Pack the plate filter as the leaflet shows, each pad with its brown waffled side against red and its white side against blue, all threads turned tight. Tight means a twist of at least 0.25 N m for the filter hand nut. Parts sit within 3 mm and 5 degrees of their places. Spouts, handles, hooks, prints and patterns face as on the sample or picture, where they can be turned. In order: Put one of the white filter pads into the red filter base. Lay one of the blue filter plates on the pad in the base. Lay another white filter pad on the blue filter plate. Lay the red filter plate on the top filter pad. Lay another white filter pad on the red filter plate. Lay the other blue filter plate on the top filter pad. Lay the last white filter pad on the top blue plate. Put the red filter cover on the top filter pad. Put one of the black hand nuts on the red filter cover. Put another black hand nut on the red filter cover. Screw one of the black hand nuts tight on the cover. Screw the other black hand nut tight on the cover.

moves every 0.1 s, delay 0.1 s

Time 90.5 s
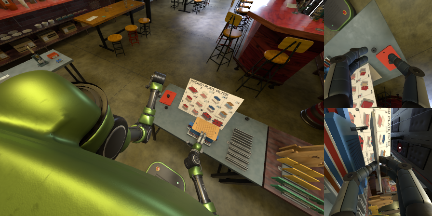C557 R580695322551489586494401491000t500493644i512507646m488507646e563653193 L491671398500600500466500594046t500532646i512469647m488469647e474649305

R499502500502500499500
R499505500503499498500
R498507500
R499509500
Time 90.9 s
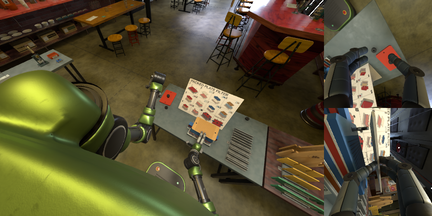C557 R580696323550487586493401488000t500493644i512507646m488507646e563653194 L491671398500600500466500594046t500532646i512469647m488469647e474649305

R499509499500500500500
R500507499499500501500
R500505499
R500503499499500501500
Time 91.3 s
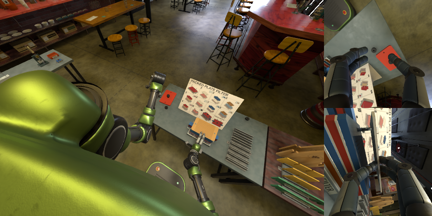C557 R580699323550487586493401489000t500493644i512507646m488507646e563654195 L491671398500600500466500594046t500532646i512469647m488469647e474649305

hold
hold
Rt500525485i500475486m500475486
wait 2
R500499499497500501500
